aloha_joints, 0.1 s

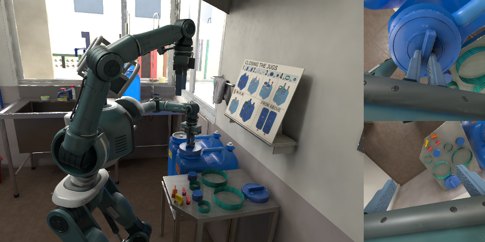R joints 162 2 -127 61 -16 108 -134, 352 -24 1316, 0 0 -100, 0 100 0, 110. L joints 63 79 -57 119 -91 98 101, 370 357 930, 1 -1 -100, 89 -46 1, 13. Torso joints 344. Base. Camera 467 -880 1482, -12 94 -32, 99 14 6
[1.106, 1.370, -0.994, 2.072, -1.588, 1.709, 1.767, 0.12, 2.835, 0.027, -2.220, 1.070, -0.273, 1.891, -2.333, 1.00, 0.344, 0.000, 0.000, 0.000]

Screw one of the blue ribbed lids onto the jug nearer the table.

[1.093, 1.358, -0.993, 2.066, -1.597, 1.726, 1.282, 0.00, 2.832, 0.025, -2.220, 1.065, -0.273, 1.893, -2.335, 1.00, 0.343, 0.000, 0.000, 0.000]
